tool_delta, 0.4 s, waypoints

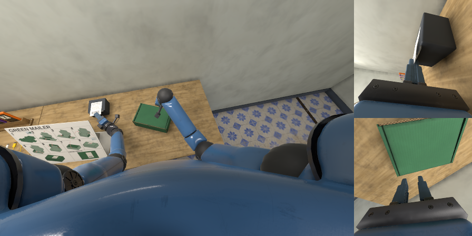R -86 710 431, -13 94 31, -96 -20 18, 28. L -563 799 415, -77 0 64, 0 100 0, 0. Base. Camera 879, 0 90 44, 100 0 0

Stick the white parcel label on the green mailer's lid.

R500500500 L555435398513509495499 B500500500
